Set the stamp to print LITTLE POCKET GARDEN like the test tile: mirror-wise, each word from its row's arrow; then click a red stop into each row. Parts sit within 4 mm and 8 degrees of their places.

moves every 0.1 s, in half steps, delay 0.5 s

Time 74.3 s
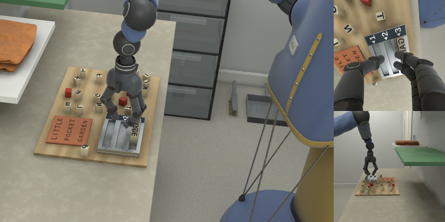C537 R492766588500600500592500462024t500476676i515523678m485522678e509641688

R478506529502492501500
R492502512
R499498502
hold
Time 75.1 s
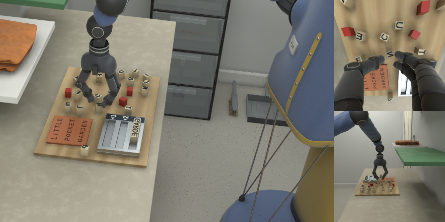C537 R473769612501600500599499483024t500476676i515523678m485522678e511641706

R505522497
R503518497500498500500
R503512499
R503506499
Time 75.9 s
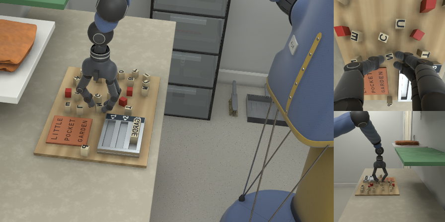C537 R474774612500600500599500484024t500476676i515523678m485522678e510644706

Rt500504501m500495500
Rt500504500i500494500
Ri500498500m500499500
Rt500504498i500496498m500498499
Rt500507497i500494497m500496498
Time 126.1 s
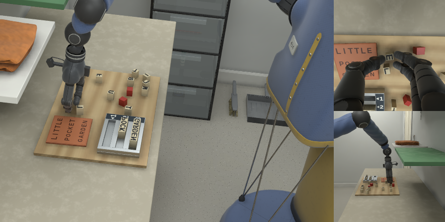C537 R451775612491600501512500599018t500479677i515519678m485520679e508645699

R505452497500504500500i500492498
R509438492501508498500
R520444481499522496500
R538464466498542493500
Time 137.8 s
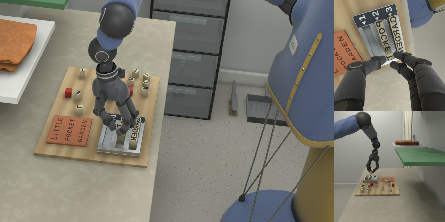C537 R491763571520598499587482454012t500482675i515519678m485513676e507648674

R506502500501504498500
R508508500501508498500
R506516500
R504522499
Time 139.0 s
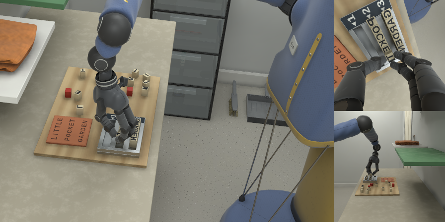C537 R492770570521598498581482445012t500482676i515519678m485513676e505653674

R506500500
R504500499
hold
hold
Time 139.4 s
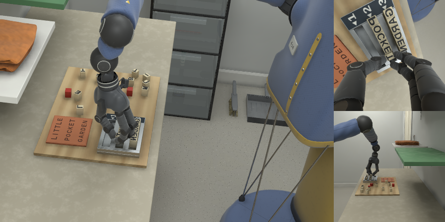C537 R491771570516599498582485445012t500482676i515519678m485513676e505653674

hold
Ri500493498m500499500
Rt500502499i500497499
Rt500499500i500501500m500501500
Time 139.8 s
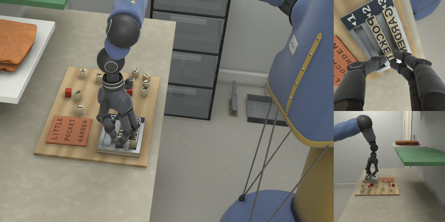C537 R492772570512599498583489445012t500482676i515519678m485513676e505653674

Rt500498500i500502500m500503500
Rt500497500i500503500m500504500
hold
Ri500503500m500502500
hold
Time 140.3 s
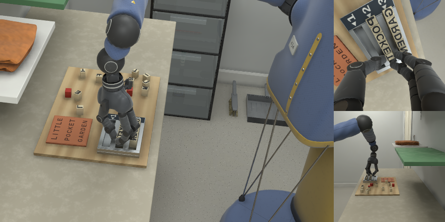C537 R492772570512599498583489445012t500481676i515520678m485512676e505653675

R503496499i500504500
R503486499i500504501
R502474501502502501500
R505466506502506501500i500503501
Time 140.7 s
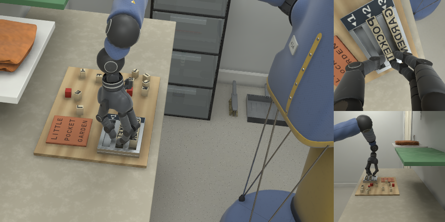C537 R492771571512599498583489445017t500478676i515521678m485516676e505653675

R508466515502512501500t500499500i500498500m500503501
R512478541504530501500m500504501e506478542
R515490572506550502500m500505501e510470564
R522496599508572502500m500503501e506486594
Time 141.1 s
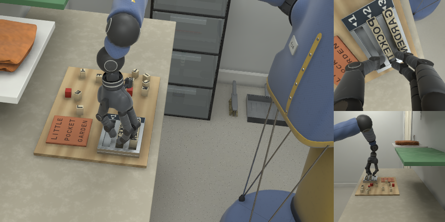C537 R492770571512599498582489445019t500478676i515523678m485516676e505652675

R528498618510586503500t500499500m500502501e501510618
R530498627508592502500e506518630
R529498628507594504500
R531498629507596504500
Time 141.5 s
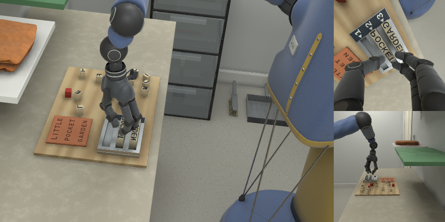C537 R494765577511599499572491432021t500477676i515523678m485519677e506648679

R532498632508598502500e527522630
R531500635508600502500e535520630
R531504635505600504500e543522631
R529510624505592504500e550502614
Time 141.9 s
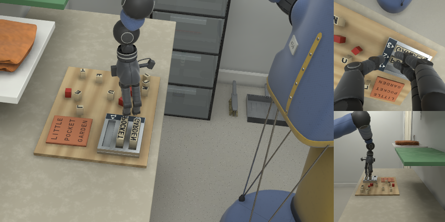C537 R499765602507600498519497402023t500477676i515522678m485522678e508647703

R526514611503582503500e560468590
R521512580504562501500e549464564
R514506550502540501500e531490543
R507504525502520501500e513506525
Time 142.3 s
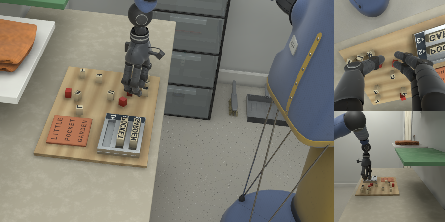C537 R505765631503600499449500414023t500477676i515522678m485522678e514651732

hold
hold
hold
hold
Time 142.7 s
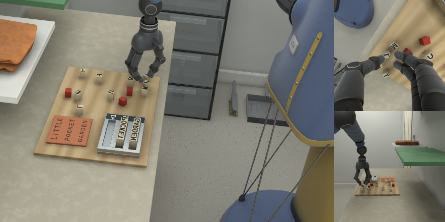C537 R510768652501600499412500452023t500476676i515522678m485522678e525647752

hold
hold
hold
R501504496
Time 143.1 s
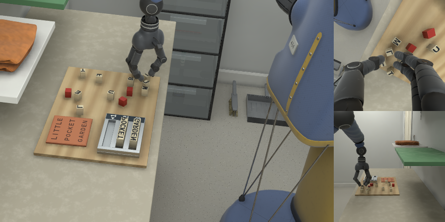C537 R510769654500600500410500457023t500476676i515522678m485522678e527647755

R502512494
R504520495
R503522497
R503520499
R503514499
R503506499
hold
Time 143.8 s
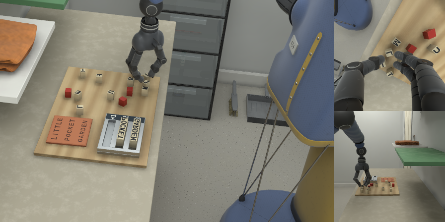C537 R510770654500600500410500457023t500476676i515522678m485522678e526648754

hold
Rt500503500i500496500m500496500
Rt500504500m500495500
Ri500495500m500495500
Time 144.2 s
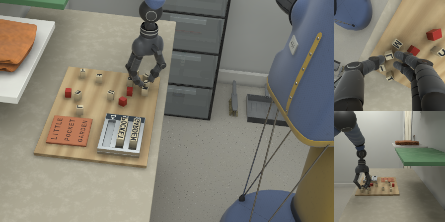C537 R510775653500600500410500457023t500476676i515522678m485522678e525651753

Rt500499500i500499500m500499500
Rt500502499i500498499m500499499
Rt500505498i500496498m500497498
R503496499t500507497i500495498m500496498
R503482499t500506498
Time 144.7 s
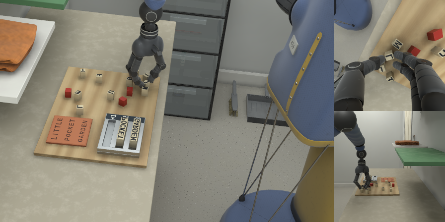C537 R510775653500600500410500457018t500479676i515520678m485519678e525651753

R503462497m500498500e511480504
R500444492500494500500i500494498e515468500
R497436484500484500500m500499500
R488452465501464496500i500493498
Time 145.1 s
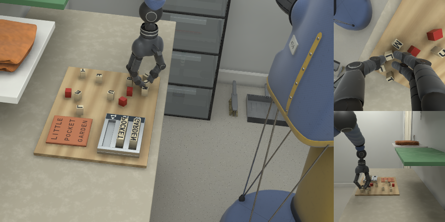C537 R510775653500600500410500457015t500480676i515519678m485516677e525651753

R477474445500444494500m500499500
R469492425500424494500e468486427
R463496415498412493500e465484416
R463496409496406492500e465488412
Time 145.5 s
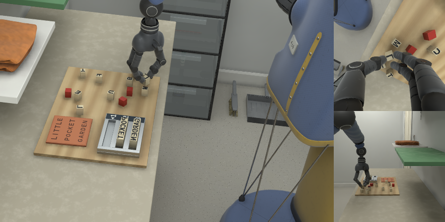C537 R510768653500600500410500456012t500481675i515519678m485513676e527647754

R463496409492404493500e470488413
R463498411490406493500e475488413
R462496413489408495500e477490411
R462498413489408495500e478492407
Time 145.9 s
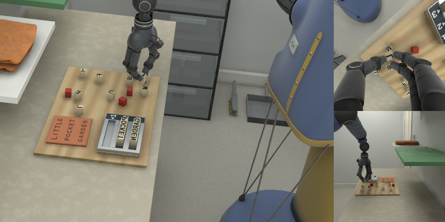C537 R506762642504600500434502425012t500481675i515519678m485513676e523642743

R464500413487408494500e483492407
R464502413485408493500e486494404
R467502418485414495500e489496407
R469504425487422496500e493498414
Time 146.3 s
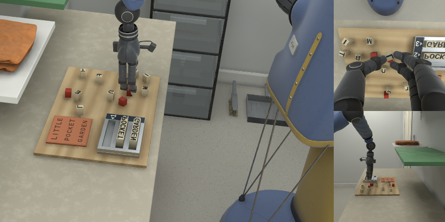C537 R497762624510599500497500400012t500481675i515519678m485512676e517638723

R477502445488442498500e495500436
R487502467492464500500
R496498486496484501500
hold
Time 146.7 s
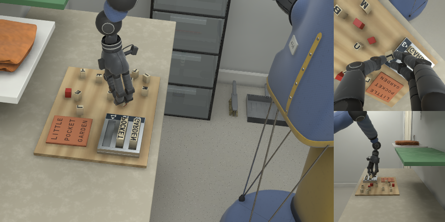C537 R489762605516599499560489420012t500481675i515519678m485512676e513636702

hold
hold
R504502499500508500500
R506510502501514498500
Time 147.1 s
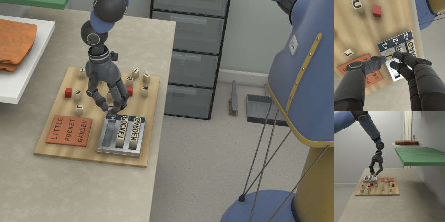C537 R483763593520598499587482454012t500481675i515519678m485512676e512634688

R503518503
R503522499
R503520497
R503514499
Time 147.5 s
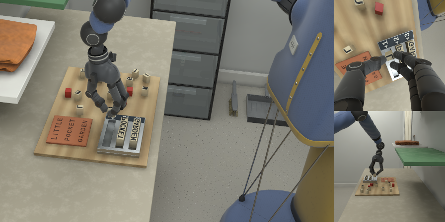C537 R483763593519598499588482456012t500481675i515519678m485512676e512634687

R498508499500500500500
R496504501
R500502500500500506500
R506502500501500511500
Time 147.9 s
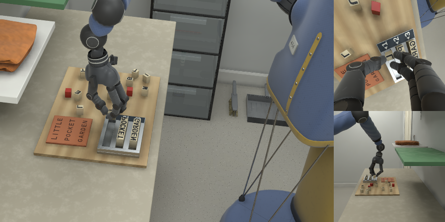C537 R484767593520598498585481451012t500481675i515519678m485512676e511638689

R510502501500500513500t500504499i500492497
R508502500501500511500
R506500500
R505498497501500503500m500499500
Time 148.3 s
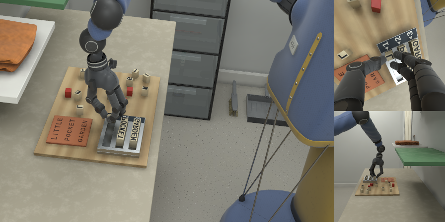C537 R483770593521598498585481451012t500481675i515519678m485512676e510640688

Rt500505499
R503496499
hold
hold
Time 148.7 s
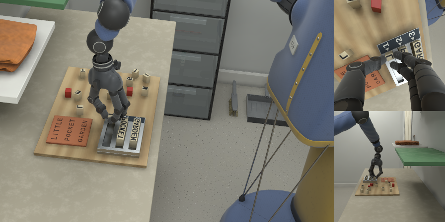C537 R484771594513599498586488451012t500481675i515519678m485512676e510639690

Rt500503499i500496499
Rt500500499i500499500
Rt500498500i500501500m500502500
R503498499t500497500i500503500m500503500
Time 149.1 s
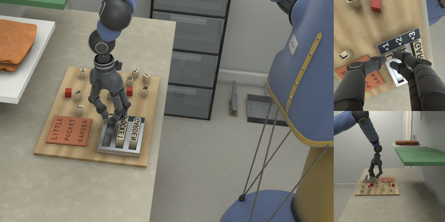C537 R484771594512599498586489451011t500481676i515519678m485512676e511638689

Rt500496500i500504499m500505500
Rt500497500
Rt500499500i500501500m500505500
hold
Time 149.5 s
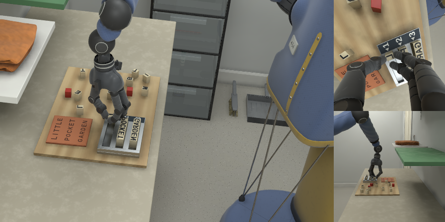C537 R484771594512599498586489451012t500481676i515519678m485511676e511638690

R503490499i500501501
R503478499e506488500
R505468504499502502500
R507466511499504502500t500499500i500499500m500502501
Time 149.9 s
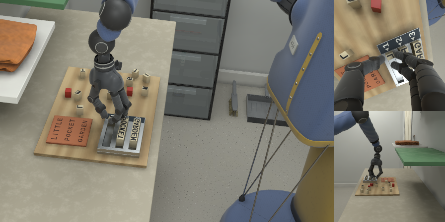C537 R484771594512599498586489451019t500477676i515522677m485516676e510638689

R513474531502510501500i500499500m500503501
R522486557504518501500i500500501
R535496588503528503500t500499501i500501500m500502501e513498588
R544498614505538506500m500502501e521498615
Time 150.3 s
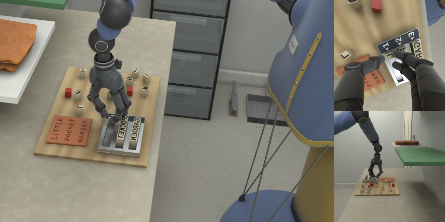C537 R484769594512599498586489451021t500477676i515523678m485519676e511637690

R550496629505542506500e527502628
R551496631505542506500e534504632
R553500632505544506500e541510632
R553504632505544506500e545516631
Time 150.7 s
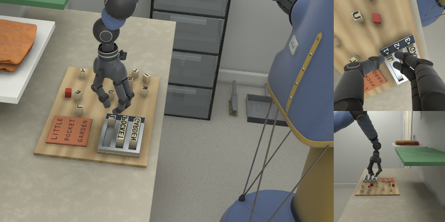C537 R487764601511599499582490444023t500476676i515522678m485521677e513634698

R549510626505542506500e547520624
R542514614503536505500e546524607
R535516588503528503500
R524512558504520501500
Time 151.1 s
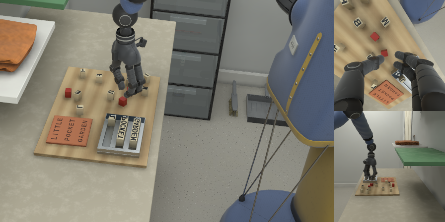C537 R496764627506600498563495423025t500475677i515523678m485523678e520633724

R514506529502510501500
R505502510502504501500
hold
hold
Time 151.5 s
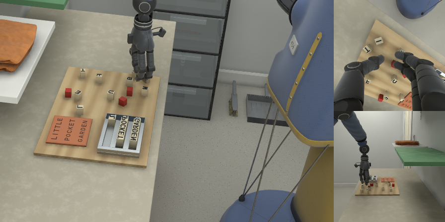C537 R506767653501600499537498407025t500475677i515523678m485523678e530637751

hold
R505504497500490500500
R505512497501484498500
R505518497501484498500
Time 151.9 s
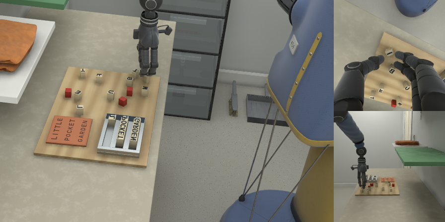C537 R509769662499600499528499404025t500475677i515523678m485523678e534640759

R503520497500490500500e488528505
R503518499e489536509
R503514499e490536512
R503504499e495524509
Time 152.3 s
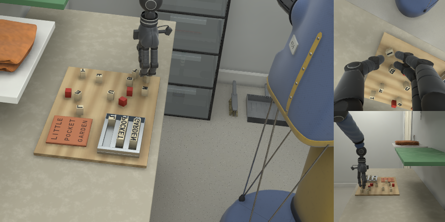C537 R510769662500600500531500405025t500475677i515523678m485523678e534640758

Re498514506
hold
hold
Rt500506500i500495500m500495500
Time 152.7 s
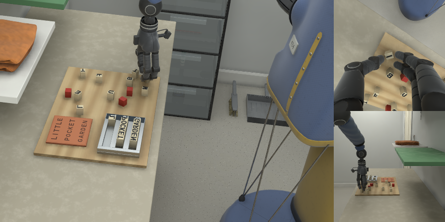C537 R510774662501600500538500407025t500475677i515523678m485523678e531644758

hold
Rt500506500m500495500
Rt500502499i500499500m500499500
Rt500504498i500497499m500498499
